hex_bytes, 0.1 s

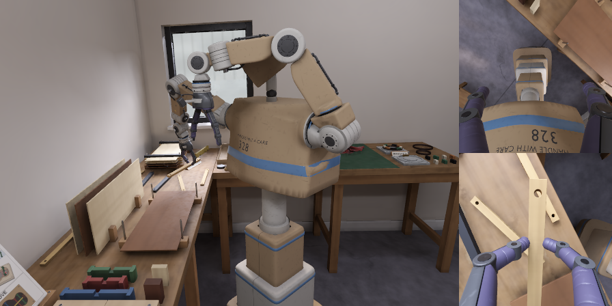R -257 536 1620, 11 97 23, 84 4 -55, 15, tips 0 -15 145, 0 17 146. L -90 222 929, 0 100 0, -63 0 78, 126, tips 0 75 146, 0 -74 147. Base. Camera 688, -1 29 96, 100 5 0

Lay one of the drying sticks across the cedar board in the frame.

7318B279D7AD7FA952FEE8008008008008008007FA8007FF800800800000800800800800800800800800800
